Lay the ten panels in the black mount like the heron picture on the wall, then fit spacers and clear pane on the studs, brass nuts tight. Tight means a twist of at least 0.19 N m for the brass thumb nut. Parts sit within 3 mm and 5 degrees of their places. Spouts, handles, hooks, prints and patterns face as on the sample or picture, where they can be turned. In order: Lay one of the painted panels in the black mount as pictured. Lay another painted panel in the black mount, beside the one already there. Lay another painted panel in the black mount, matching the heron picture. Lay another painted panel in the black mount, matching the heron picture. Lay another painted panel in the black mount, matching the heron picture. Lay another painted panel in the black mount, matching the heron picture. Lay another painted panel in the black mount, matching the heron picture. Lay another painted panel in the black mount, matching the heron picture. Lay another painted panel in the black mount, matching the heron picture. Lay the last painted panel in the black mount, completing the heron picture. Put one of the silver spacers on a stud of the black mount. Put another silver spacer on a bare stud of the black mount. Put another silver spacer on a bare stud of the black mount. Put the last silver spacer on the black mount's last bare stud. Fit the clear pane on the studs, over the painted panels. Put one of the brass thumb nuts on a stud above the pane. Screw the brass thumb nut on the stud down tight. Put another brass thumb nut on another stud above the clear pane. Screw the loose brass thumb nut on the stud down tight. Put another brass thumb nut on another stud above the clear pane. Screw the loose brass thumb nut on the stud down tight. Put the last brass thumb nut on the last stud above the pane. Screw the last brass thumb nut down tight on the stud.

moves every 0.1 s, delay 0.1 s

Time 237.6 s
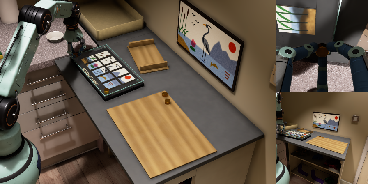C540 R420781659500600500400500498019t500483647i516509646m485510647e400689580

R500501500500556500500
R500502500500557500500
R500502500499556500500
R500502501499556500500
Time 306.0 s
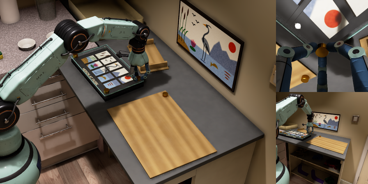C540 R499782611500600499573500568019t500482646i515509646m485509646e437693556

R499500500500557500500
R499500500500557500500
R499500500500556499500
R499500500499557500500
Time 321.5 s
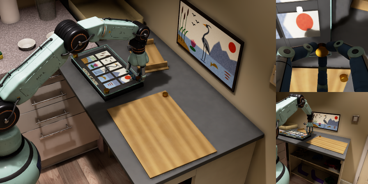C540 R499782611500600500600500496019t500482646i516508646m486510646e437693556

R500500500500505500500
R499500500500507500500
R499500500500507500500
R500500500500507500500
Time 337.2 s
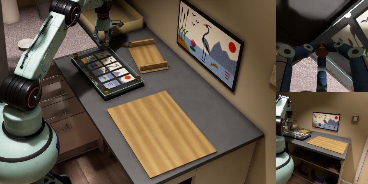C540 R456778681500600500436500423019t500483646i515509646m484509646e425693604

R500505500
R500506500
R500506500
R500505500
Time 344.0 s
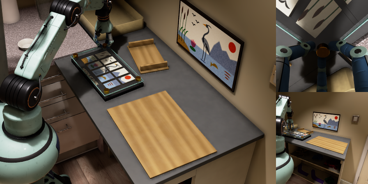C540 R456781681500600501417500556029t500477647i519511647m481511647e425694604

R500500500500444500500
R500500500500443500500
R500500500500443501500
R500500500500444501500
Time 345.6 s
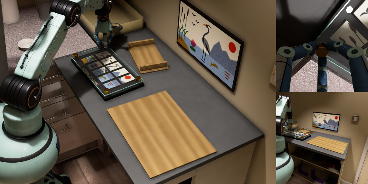C540 R456781681500600500414500449021t500481647i516509647m484510647e425694604

R500500500500556499500t500510495i486493493m513491493
R500500500500557500500
R500500500500557500500
R500500500500557500500m511492494
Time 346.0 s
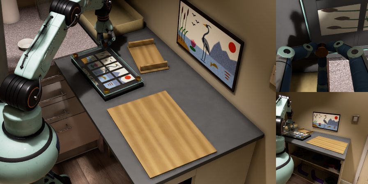C540 R456781681500600501405500532019t500482646i515508646m485510646e425694604

R500500500500556500500
R500500500499556500500
R500500500499557500500
R501500500500557500500
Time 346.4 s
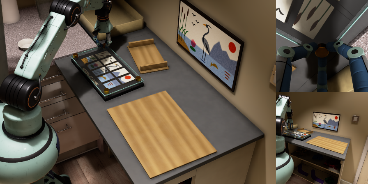C540 R455781681500600500451500587019t500482646i515508646m485509646e425694604

R501499500500556499500
R500500500500556499500
R500500500500557500500
R501499499500557500500
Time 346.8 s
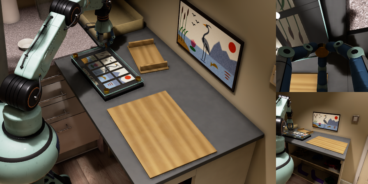C540 R456781681500600500544500590019t500482646i515508646m485509646e425694604

R501500499499556500500i487495494m511491494
R500500500500557500500
R500500499500557500500
R500500499500556500500
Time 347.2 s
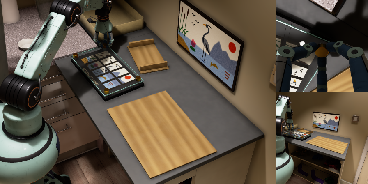C540 R456781681500600500593500536019t500482646i515509646m485509646e425695604

R500500500499556499500
R500500499499557499500
R500500499500557500500
R500500499500557500500
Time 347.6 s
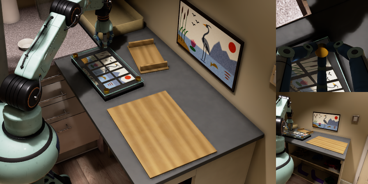C540 R456782681500600500589500454019t500482646i515509647m485509646e425695604

R500500500500556500500
R500500500500556499500
R500500500500557499500
R500500500500553500500
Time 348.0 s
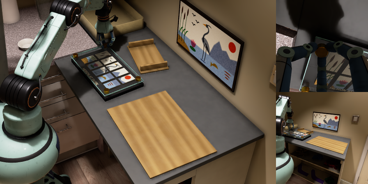C540 R456782681500600500513500401019t500482646i515509646m484509646e425694604

R500500500500533500500
hold
hold
hold
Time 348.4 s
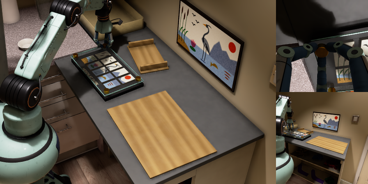C540 R456782681500600500484500401019t500482646i514509646m484508646e425694604

R500500500500496500500t500505498i494497497m506496497
R500500500500491500500t500499500i500499500m501500500
R500500500500481500500t500498500i502501500m498501500
R500500500500471500500t500497500i503502500m497502500
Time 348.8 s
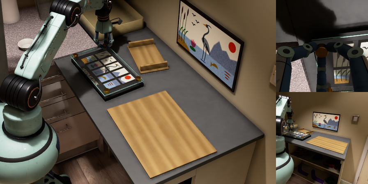C540 R456781681500600500499500400022t500480646i515510647m483509647e425694604

R500500500500458501500
R500500500500448501500m499501500
R500500500500445500500i502501500m499501500
R500500500500444500500
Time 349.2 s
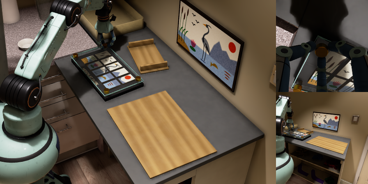C540 R456782681500600500565500424027t500479646i518511647m481510647e425694604

R500500500500443500500t500499500m500501500
R500500500500443501500i501500500
R500499500500443501500
R500500500501443501500
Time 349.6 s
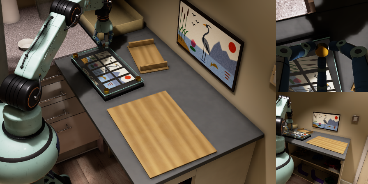C540 R456781681500600499600500499029t500478646i519512647m481511647e425695604

R500500500501443500500
R500500500500444500500
R500500500500444500500
R500500500500443501500
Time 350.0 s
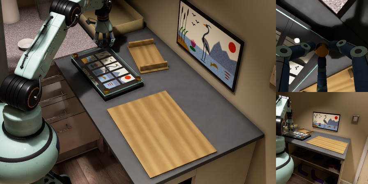C540 R456781681500600500574500567029t500478646i519511647m481511647e425694604

R500499500500443501500
R500500500500444500500
R500500500500444500500
R500500500500443500500
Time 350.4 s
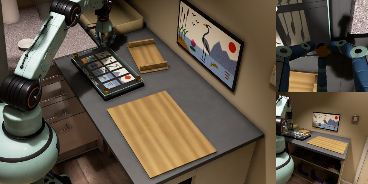C540 R456781681500600500498500600029t500478646i519511647m481511647e425694604

R500500500500444500500
R500500500500443500500
R500500500500443501500
R500500500500443501500
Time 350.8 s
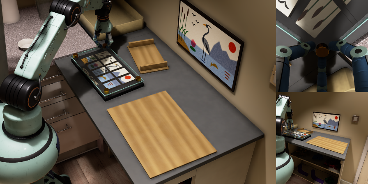C540 R456781681500600500417500556029t500478646i519511647m481511647e425694604

R500500500500444500500
R500500500501444500500
R500500500501443501500
R500500500500443500500
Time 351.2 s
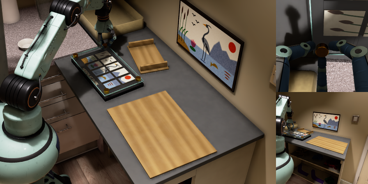C540 R456781681500600501401500485029t500478646i519511647m481511647e425694604

R500500500500443500500
R500500500500447500500
R500500500500467500500
hold
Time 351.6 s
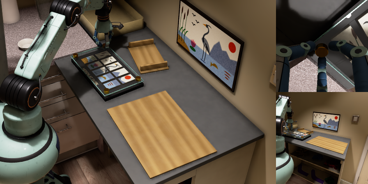C540 R456781681500600500441500419029t500478646i519511647m481511647e425694604

R500500500500498500500
hold
hold
R500500500500505500500t500504500i496497500m505497500
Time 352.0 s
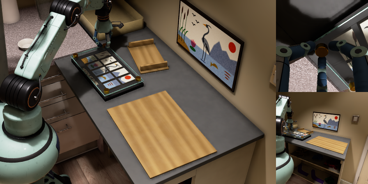C540 R456781681500600500445500417029t500478646i519511647m481511647e425694604

R499500500500510500500
R499500500500519500500t500504500i496497500m505497500
R500500500500529500500t500499500i495497500m501500500
R500500500500541500500t500502499i496499498m504497498
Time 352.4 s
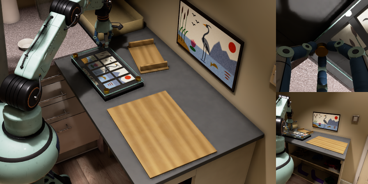C540 R455781681500600500424500435022t500480647i517509647m484510647e425694604

R500500500500552500500t500507497i492497495m508494495
R500500501500556500500t500510496i488495493m512491493
R500500500499557499500t500510496i487495494m512491493
R500499500499556499500
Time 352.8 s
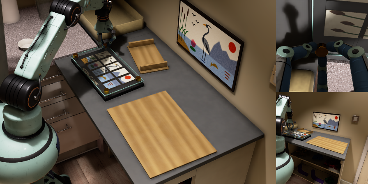C540 R455781681500600500401500510020t500482646i515508646m485510646e425694604

R500499500500557500500m512491493
R500500500500557500500
R501500500500556500500
R500500500500557500500
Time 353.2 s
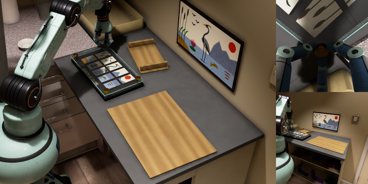C540 R455781681500600500442500581020t500482646i515508646m485509646e425694604

R500499500500557499500
R500500500499557500500
R500500499500556500500
R500499499500557500500
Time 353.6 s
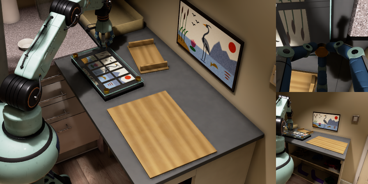C540 R456781681500600500523500597019t500482646i515509646m485509646e425694604

R500500499500557500500
R500500500499557500500
R500499499499557500500
R500500499500556499500i488494494m511490493
